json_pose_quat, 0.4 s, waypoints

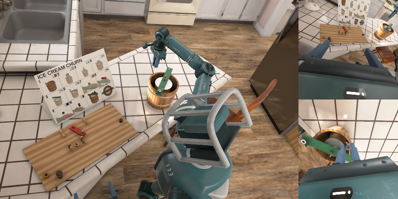R 285 -648 245, 0 0 -100, 58 -81 0, 17. L 357 165 298, 44 -77 -45, -84 -53 9, 110. Base. Camera 227 438 1150, 3 -66 -75, -97 -21 15
{"right": {"position": [0.285, -0.648, 0.245], "rotation": [0.001, 0.952, 0.307, 0.002], "gripper": 0.017}, "left": {"position": [0.357, 0.165, 0.298], "rotation": [0.287, 0.759, -0.389, 0.437], "gripper": 0.110}, "base": [0.000, 0.000, 0.000]}

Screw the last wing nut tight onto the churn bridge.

{"right": {"position": [0.204, -0.705, 0.256], "rotation": [0.002, 0.959, 0.283, -0.001], "gripper": 0.000}, "left": {"position": [0.357, 0.166, 0.298]}}
